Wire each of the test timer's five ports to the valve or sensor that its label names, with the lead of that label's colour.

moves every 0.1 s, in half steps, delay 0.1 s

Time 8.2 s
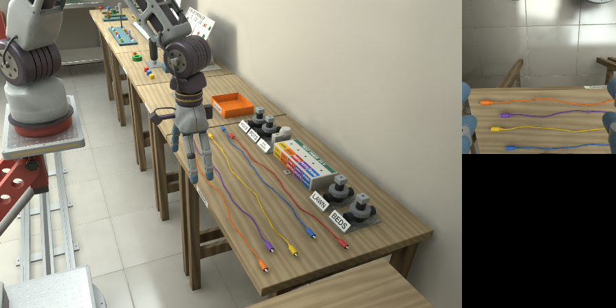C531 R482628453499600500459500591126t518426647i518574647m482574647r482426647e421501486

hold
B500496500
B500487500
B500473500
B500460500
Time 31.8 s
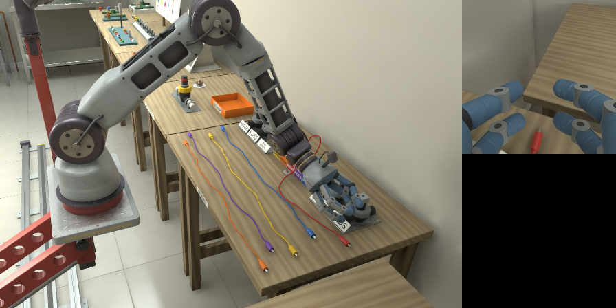C531 R582662452563546437430500429028t518478647i518522647m482522647r482478647e495552482

hold
hold
hold
R500508506502498501500t500502500i500498500m500498500r500502500
R499520515501496503500t500506500i500495500m500495500r500505500
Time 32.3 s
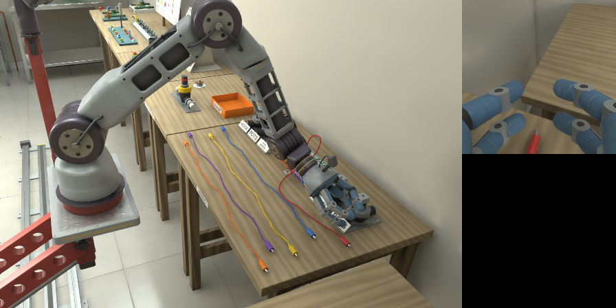C531 R582663451564546438430501428027t518479647i518522647m482522647r482478647e496553481

R497530518501494503500m500495500r500505500
R497532520502494501500t500506500i500495500m500495500r500505500
R497534518502494501500t500504500i500495500m500495500r500505500
R499536515501492503500t500509496i500487495m500487495r500513495
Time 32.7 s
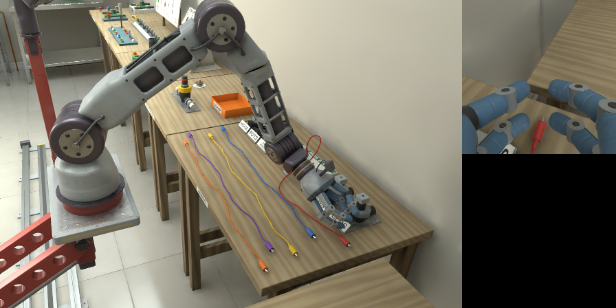C531 R582669455565547441433501426016t518485647i518517647m482517647r482483647e497555483

R499534508501494503500t500501500i500499500m500499500r500501500
R498532506501494503500i500500501m500500501r500500501
R500528504502494501500m500504502
R499524502502494501500r500499501
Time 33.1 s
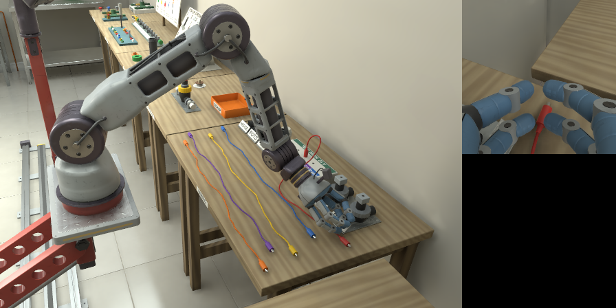C531 R582676457567549445437500423009t518488646i518513646m482513646r482487646e500559484

R499520502501496503500
R499518502
R500516500
R500516500
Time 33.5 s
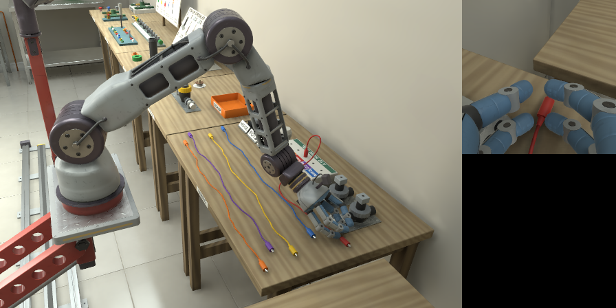C531 R582681457568550446438500421010t518487647i518513647m482513646r482487647e502562484

R500510500
hold
hold
R500500500
R500504500
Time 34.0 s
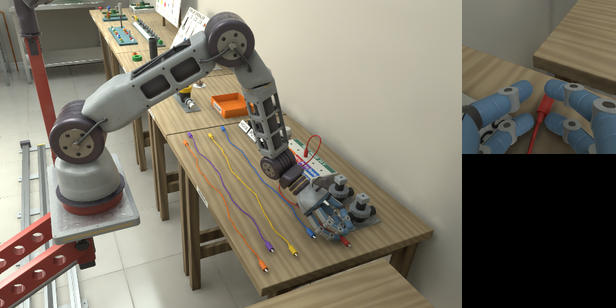C531 R582682457568550447438500421010t518487647i518513647m482513646r482487647e503564484

R500506500501500498500
R500508500
R500508500
R500500500
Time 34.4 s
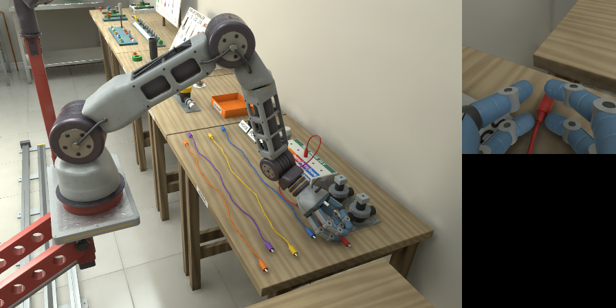C531 R582683457569549447438501421010t518487647i518513647m482513646r482487647e504564484

hold
hold
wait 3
R501500496499498502500
R502498494
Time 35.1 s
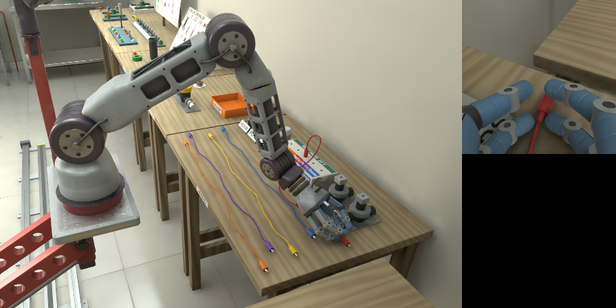C531 R582683457569550447438501421010t518487647i518513647m482514646r482487647e504564484

R504500491
R506502490t500502500i500498500m500499500r500502500
R507502488t500505500i500494500m500495500r500505500
R506500490t500505500r500505500
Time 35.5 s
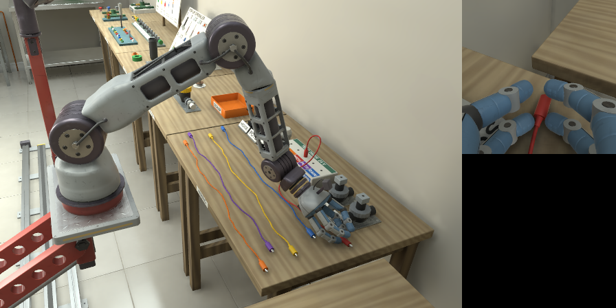C531 R583683455569550447439500421009t518488647i518512647m482513646r482488647e504564482

R505500491t500505500i500494500m500495500r500506500
Rt500505500i500495500m500498500r500503500
R501500496t500508496i500487494m500487494r500514494
Rt500520488i500471481m500470482r500530481
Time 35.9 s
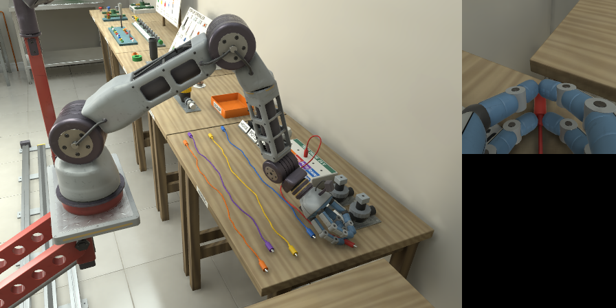C531 R583683454569550447439500421000t518494647i518506647m482510647r482491647e504564481

Rt500533476i500455462m500454464r500546463
Rt500535474i500454458m500451459r500548458
Rt500534475i500454459
hold
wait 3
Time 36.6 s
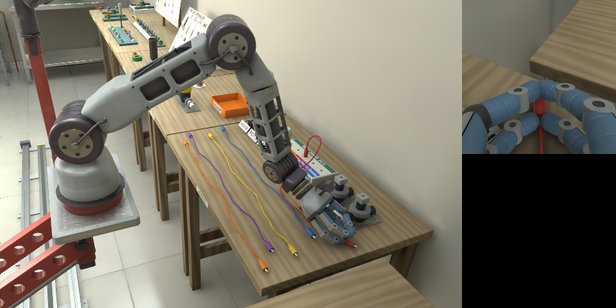C531 R584683454569550447439500421000t518496645i518505646m482509647r482492647e504564481

R500502500
hold
R499496502
R501474503
R503450503500506500500
R507436505500524500500
R509438510500540500500
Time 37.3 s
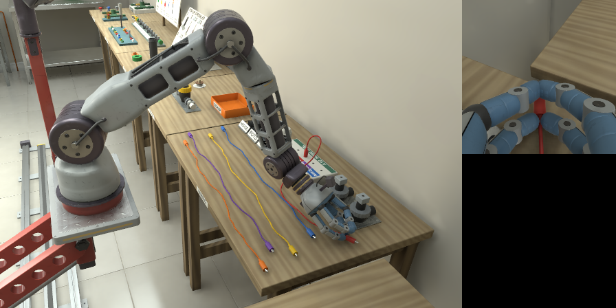C531 R584678454568550446438500422000t518496645i518505646m482509647r482492647e502561481

R508448512503550503500
R507458509509554505500
R509464505514554508500
R507466503520550510500
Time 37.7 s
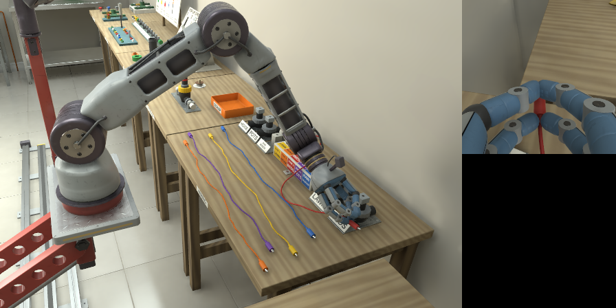C531 R585666455546553428416500446000t518496645i518505646m482509647r482492647e499559487

R506470502528548511500
R504472500532546510500
R507472498534544507500
R504472500535542503500
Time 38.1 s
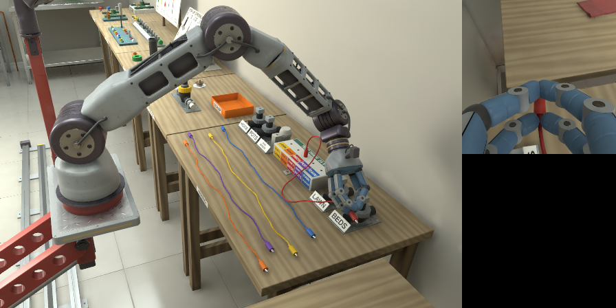C531 R585660455515568428402500479000t518496645i518505646m482509647r482492647e501561485

R504472500536542501500
R504472501537542499500
R502474501536542496500
R500474500534542494500
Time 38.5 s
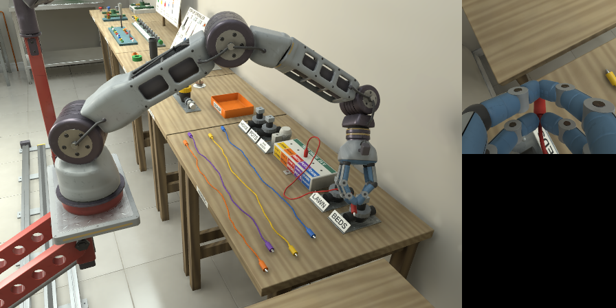C531 R586655456495585447400500510000t518496645i518505646m482509647r482492647e503563479

R501476503534542489500
R501476503535542488500
R502474505534544485500
R502476507532544484500
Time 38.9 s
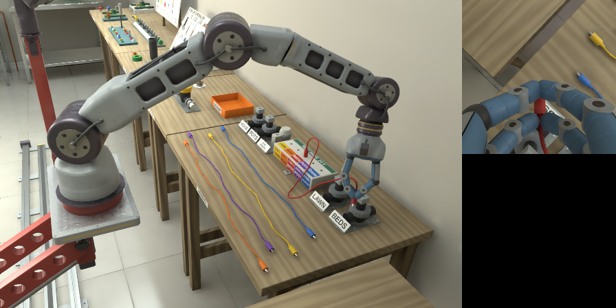C531 R586650457489595472408501540000t518496645i518505646m482509647r482492647e503561471

R500478511531542482500
R502480511530538477500
R506480517530534471500
R509482523534528468500
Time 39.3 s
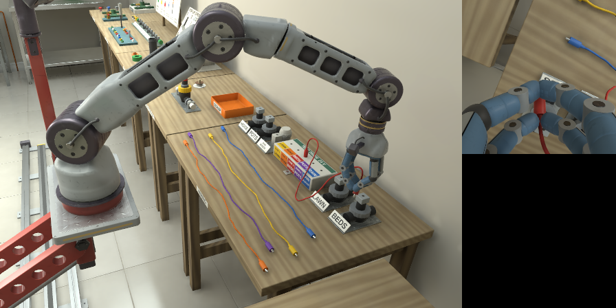C531 R586645461500600500427500568000t518496645i518505646m482509647r482492647e496551464

R513486528536518462500
R520496531535508460500
R527514540532502461500
R533532543527500468500
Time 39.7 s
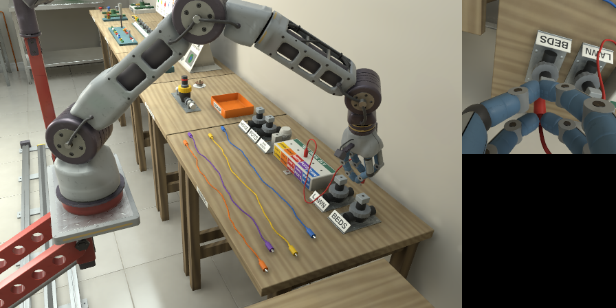C531 R590643467524595520435500576000t518496645i518505646m482509647r482492647e489544461

R528544534516500480500
R517542522
R508528512
hold
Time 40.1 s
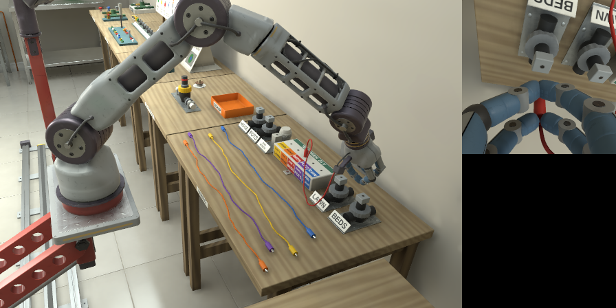C531 R595650474538587532435500576000t518496645i518505646m482509647r482492647e491546461

hold
hold
hold
hold
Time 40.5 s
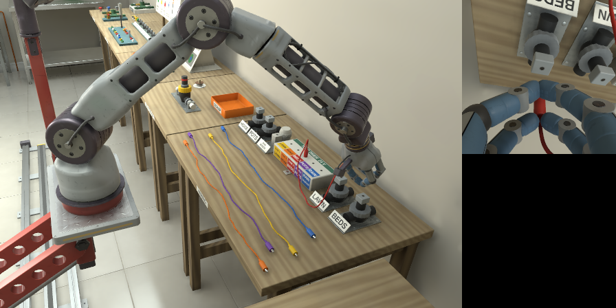C531 R596651475538587532435500576000t518496645i518505646m482509647r482492647e492547461

R494518500
R489534500
R491538501
R497530501
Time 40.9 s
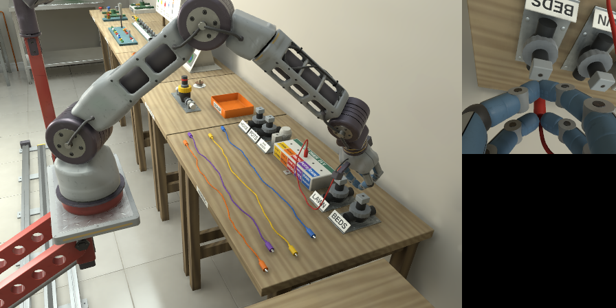C531 R595655475538587532435500576000t518496645i518505646m482509647r482492647e493548461

R499522502
R500516500
R500514500
R500516500
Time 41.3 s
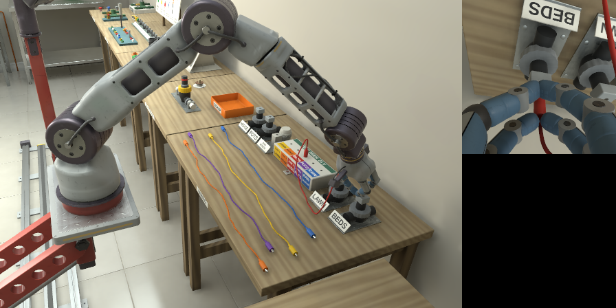C531 R594660475538587532435500576000t518496645i518505646m482509647r482492647e494550461

R500518500
R500522500
R498526499
R500526500
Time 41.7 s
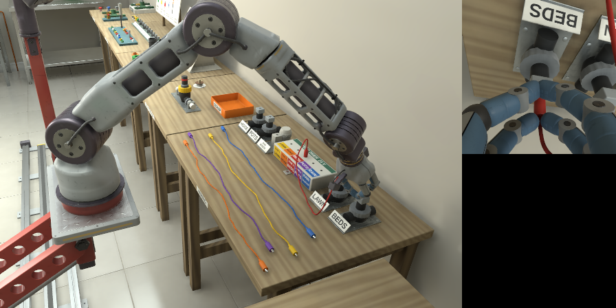C531 R594662475538586533435500576000t518496645i518505646m482509647r482492647e495551460

R498522499
hold
R497516501
R497510501
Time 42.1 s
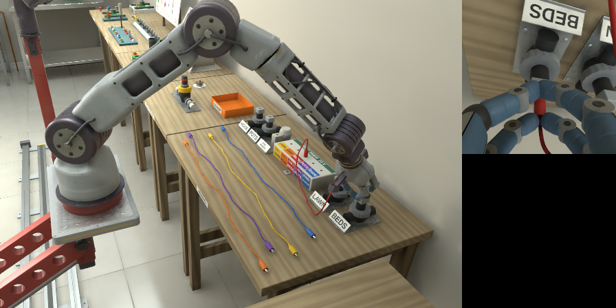C531 R595662475539586533435500576000t518496645i518505646m482509647r482492647e495551460

R497504501
R498502499
R498500499
hold
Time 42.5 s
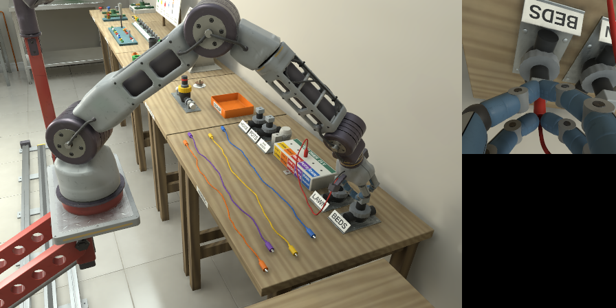C531 R595662475538586533435500576000t518496645i518505646m482509647r482492647e495551461

Rm500452458
hold
Rt500532476i500454460m500452459
Rt500524484i500464473m500461472r500539472
Rt500505496i500488492m500485491r500515491
Rt500490501i500508500m500504499r500495499
Rt500489501i500511501m500507500r500492500
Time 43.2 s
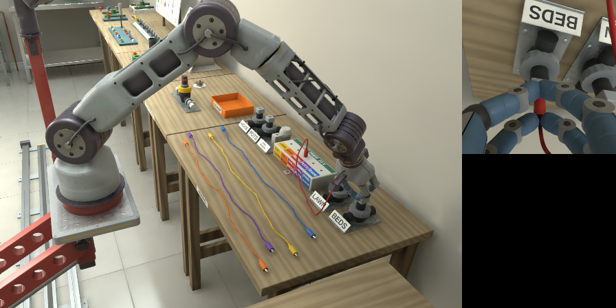C531 R595662475538587532435500576000t518495645i518505646m482509647r482492647e495551461

R500500500m500508500r500491500
Rr500493501
Rm500502500r500498500
Ri500501500
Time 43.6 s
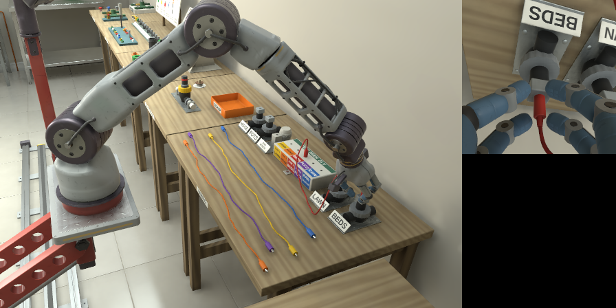C531 R594662475538587532435500576014t518485646i518515647m482516646r482484646e495551461

Rr500501500
R498496499t500498500i500502500m500502500r500498500
R493474495r500498500
R485450490499500502500i500502500
R472428479493492508500
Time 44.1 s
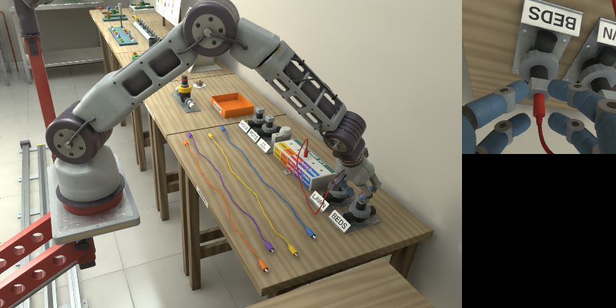C531 R594661475538587532435500576018t518483646i518517647m482517646r482483646e494550461

R463422473483482517500t500498500i500502500m500502500r500498500
R467432474475472525500t500496500i500504500m500504500r500496500
R474454479467466530500t500496500i500504500
R477470481463464531500
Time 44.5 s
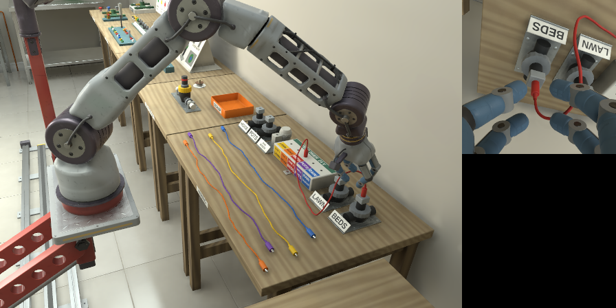C531 R587646470525593527427500568022t518481646i518519647m482519646r482481646e488543461

R476474484461464528500
R473486487458464527500
R471494491457464524500
R470502495456464520500
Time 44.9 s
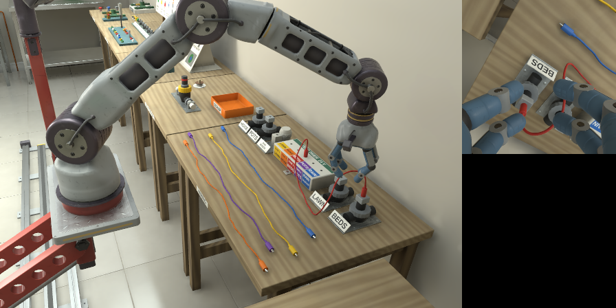C531 R581640465502600502412500547028t518478646i518522647m482522646r482478646e491546465

R471508497455464517500
R472516500454464514500
R474522501453464512500
R475526499452464507500
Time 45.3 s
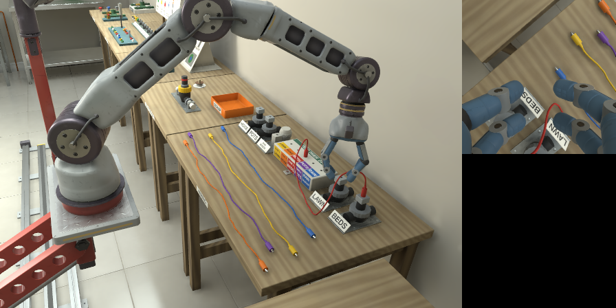C531 R575641463493595470402500522028t518478646i518522647m482522646r482478646e492547474

R476528501454464504500
R476530501452464501500
R476530501453464499500
R476534501453466495500
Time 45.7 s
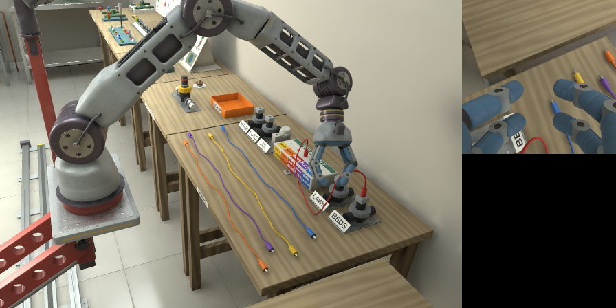C531 R570646462503579439400500496028t518478646i518522647m482522646r482478646e490546484

R477536500454466491500
R475542499455466489500
R472546496459468489500
R474550496471476491500
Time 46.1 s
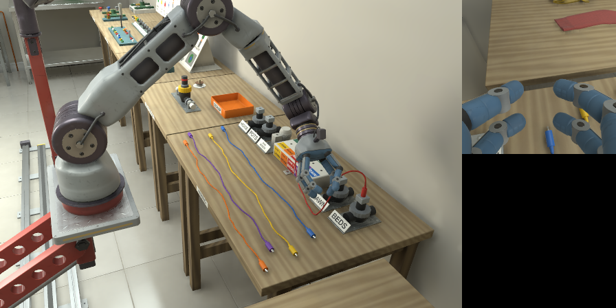C531 R566653461525554420404500471028t518478646i518522647m482522646r482478646e490549492

R477546493483486494500
R487528495
hold
R498500499500500500500
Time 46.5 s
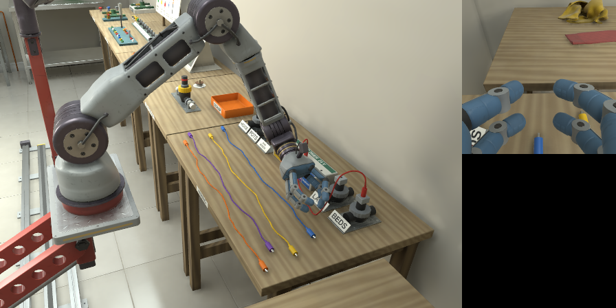C531 R562662460537541417409500459028t518478646i518522647m482522646r482478646e493554496

hold
R500502500t500501500i500498500m500499500r500501500
R500510504t500505500i500495500m500496500r500505500
R499522508t500508500i500495500m500492500
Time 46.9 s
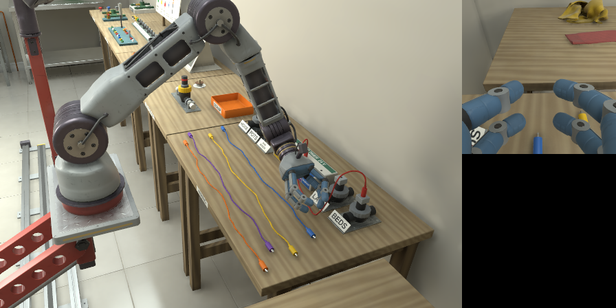C531 R561662460537541417409500459027t518478646i518522647m482522646r482478646e493554496

R498530512t500504500i500495500m500496500r500505500
R497534514501502498500t500505500i500495500m500496500r500505500
R497538514i500495500m500496500r500505500
R498540512t500503499i500495498m500495499r500505499
